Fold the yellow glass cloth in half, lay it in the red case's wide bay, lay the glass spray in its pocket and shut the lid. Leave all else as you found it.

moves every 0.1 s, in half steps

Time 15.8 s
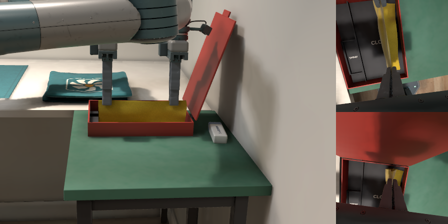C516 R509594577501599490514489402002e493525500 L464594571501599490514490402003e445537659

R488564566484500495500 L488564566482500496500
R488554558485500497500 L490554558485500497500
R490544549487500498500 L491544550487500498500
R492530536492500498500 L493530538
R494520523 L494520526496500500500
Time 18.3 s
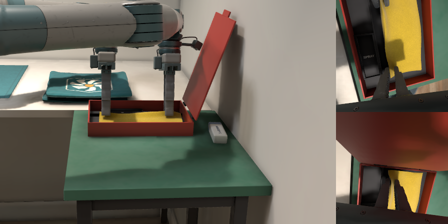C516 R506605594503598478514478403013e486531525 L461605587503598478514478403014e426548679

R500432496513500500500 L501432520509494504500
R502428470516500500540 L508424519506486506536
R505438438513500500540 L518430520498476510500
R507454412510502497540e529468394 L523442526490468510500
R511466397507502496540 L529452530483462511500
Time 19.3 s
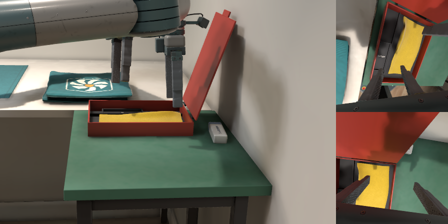C516 R510587563508599491512490401127e494519485 L471583599500593465555470422050e418538686

R513480398504502495500 L539462536478458510500
R515484413504502495500 L545462537479458511500
R519490433503502496500 L554464541477458512500
R523494449502502495500 L563466546477458512500
R526498463503502494500 L568468550476458511500
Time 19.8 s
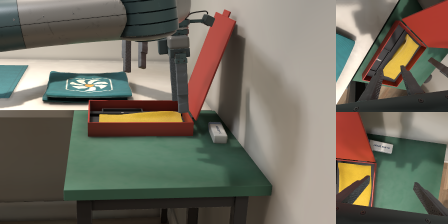C516 R514584546511599494510493401127e493518466 L481576607506587450578465448050e412539690

R524500469503502494500 L569468552478458510500
R523500472505502493500 L569468552478458510500
R523500472505502493500 L569466552479458511500
R525502471505502493500 L570468551479458511500
R526502472503502494500 L572466550477458512500
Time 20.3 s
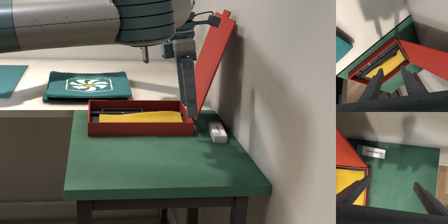C516 R519585540516599497509495400127e492519459 L496569618515578440592466479050e410539691

R531502477505502493500 L574466544476458511500
R534502482505502493500 L574464537478456510500
R544502490505504493500 L579464521478456510500e525490487
R553502497505504493500 L582462504478458510500
R556504504503502494500 L582462492479460511500
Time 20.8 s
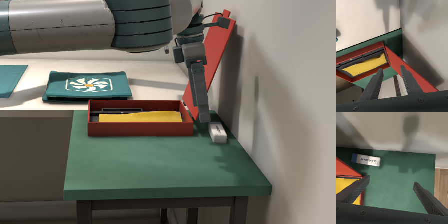C516 R527586537521598500506498400127e491521455 L512562625529570434596474514050e413538689

R554504507503502494500 L577464486481464510500
R545504508503502494500 L560470486486470508500
R531502504 L542478489490478503500
R517498502 L521486493494488501500
hold
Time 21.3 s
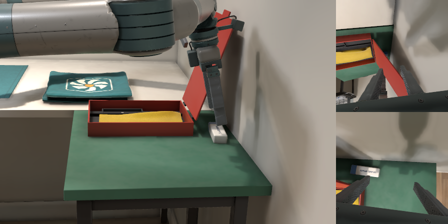C516 R536587539524597501505500400127e492522457 L524557623538565434592482535050e419537686

hold
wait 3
L498498496
R498498496 L497498495
hold
hold
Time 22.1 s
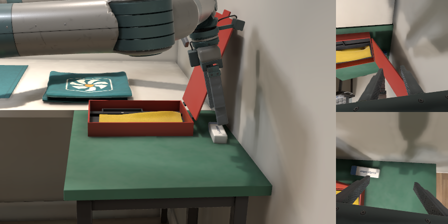C516 R537586539524597501505500400127e492522457 L525557623538564434592482535050e419537686

hold
L501502493
L505510484
L512522471500498500500
L516530462502500499488
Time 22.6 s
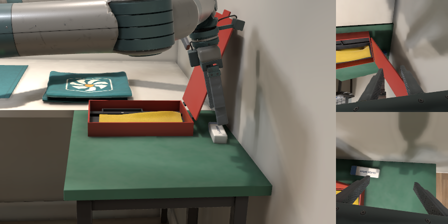C516 R537586539524597501505500400127e492522457 L526559620539564434592482536050e420538685

L510532459503502496500
L495526462503508494500
L473512471508516489500
L450500479511526483500
L434490483514532479500
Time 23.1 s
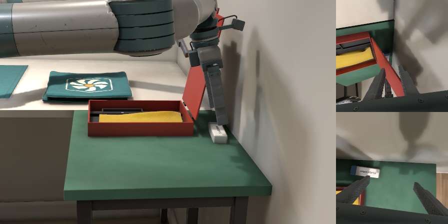C516 R537586539524597501505500400127e492522457 L523563614537565433593474525038e420541684

L424486486515536476500e467502522
L424482486515536476500e472496520
L426482485515538476500
L428484484515538478500
R498500501 L427486482515538478500
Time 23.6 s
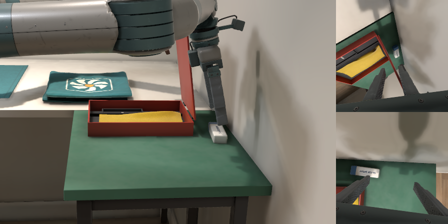C516 R537587538524597501505500400127e492522457 L508560611530566431590456497038e413541689

R502500508 L424492482515538476500
R504500516 L419500480515538476500
R510500531 L412512479515538476500
R514502547e509498552 L410520480515536476500
R517508561 L413528481515534478500
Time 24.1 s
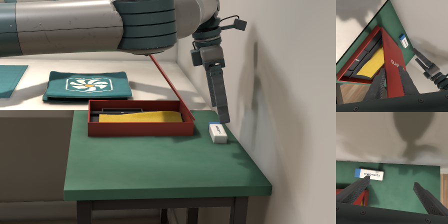C516 R539587544524597501505500400127e493522462 L490562607524569432576443469038e406542693

R515512571 L418530483514532479500
R509524581 L437526484510526485500e473508512
R503536587 L456518490506518490500
R495550580 L476510493
R492556566
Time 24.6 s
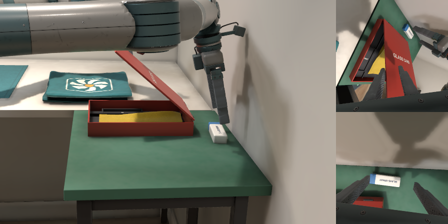C516 R540594561524597501505500400127e495525479 L480567605521571433566439456038e399544696

R491550543
R494538523
R497522511 L498498496
hold
R497502499
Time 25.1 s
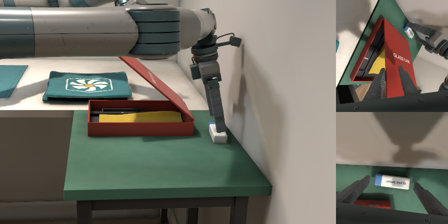C516 R539601566524597501505500400127e495529485 L480567605520571433566439455038e399544696

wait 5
R500498496 L500498496
hold
hold
hold
R499506498
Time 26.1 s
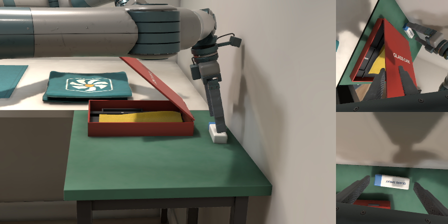C516 R540601566524597501505500400127e495529484 L480567605520571433566439455038e399544696

R499512498500498500500
R497522499
R499528498
R498528496
R498520496
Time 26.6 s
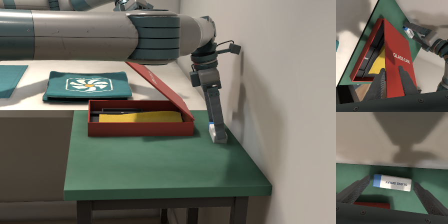C516 R540606566524597501506500400127e495532484 L480567605520571433566439455038e399544696

hold
R497504499
hold
R499500498500500500476
hold
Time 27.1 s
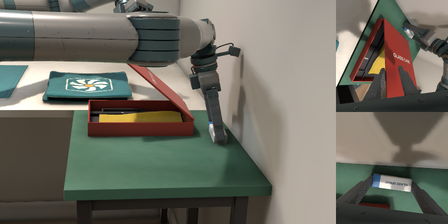C516 R539607566524597501506500400110e495533485 L480567605520571433566439455038e399544696

hold
hold
R498494496502500499492
R498486496
R499472498
R499460498
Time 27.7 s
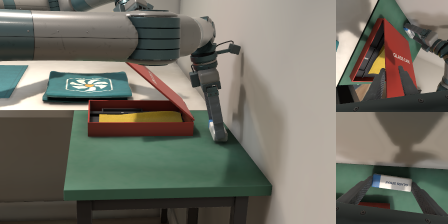C516 R540605566524597502506500400110e495532484 L480567605520571433566439455038e399544696

R499456498
R498460496
R499470498
hold
hold
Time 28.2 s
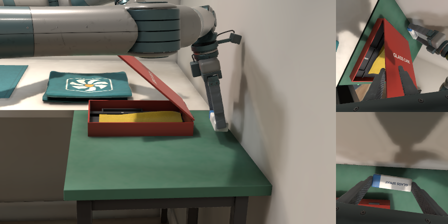C516 R540599566524597502506500400110e495529484 L480567605520571433566439455038e399544696

hold
hold
R492486489500504500500
R486476478500512500500
R476462456500524500500
R470456435500534500500
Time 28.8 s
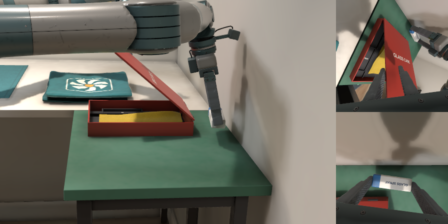C516 R537595562525597500498500400110e495526481 L480567605520571433566439455038e399544696

R465460410500542500500
R462472391500546500500 L499496498
R460484387499548503500 L506492499501496502500
R456494392499548503500 L516486500498492505500
R447498413499550503500 L539476504494486510500
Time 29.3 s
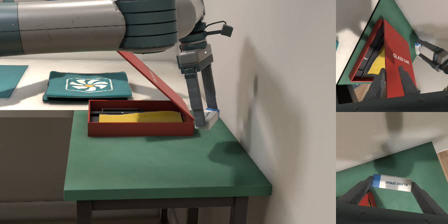C516 R529590541523597492465500406110e493523465 L481566605521571433568440457038e400544696

R435500430498550501500 L559470509490478515500
R429498443500550500500e492492468 L577466513487470518500
R425498449500548500500e492494468 L584468514486466521500
R423498448500548500500e491492466 L585476516485464524500
R421500449499548503500 L584484516485464524500
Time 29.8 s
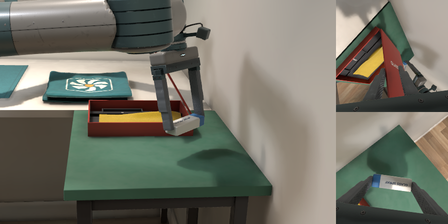C516 R514590529519597485435501424110e491521456 L498560609525568431583449479038e408541692

R421500449499550503500 L578494515485462524500
R421498454499550503500 L574502515486462521500
R419498459500550500500 L568508513486462521500
R419498468500548500500 L564510513486464521500
R425498490500542500500 L554510512487468518500
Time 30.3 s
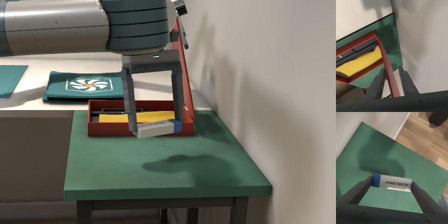C516 R498591521513597479412501452110e490521450 L513561612531566431593463507038e415541688

R432498518499536503500 L546510509490474515500e520498487
R444500561499528503500 L531506506494482510500
R453500595501522502500e523494606 L515502503
R459502622500516500500e523494628
R462502632502512499500e516494641 L500498500
